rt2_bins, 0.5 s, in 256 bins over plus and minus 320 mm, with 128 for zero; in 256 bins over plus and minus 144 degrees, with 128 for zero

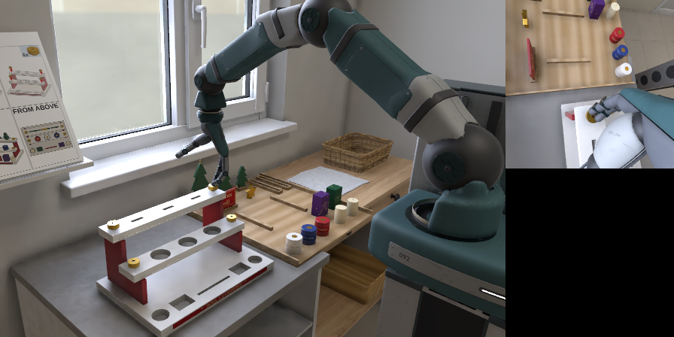R 52 -637 1031, 41 -45 -80, -54 59 -60, 96, tips 15 -12 123, 24 106 124, 7 105 125. Base. Camera 763 197 1439, -70 -63 -35, -68 73 3

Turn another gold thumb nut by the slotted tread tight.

0 131 131 136 128 128 141 0 128 128 128 128 128 128 128 129 128 128 128 128
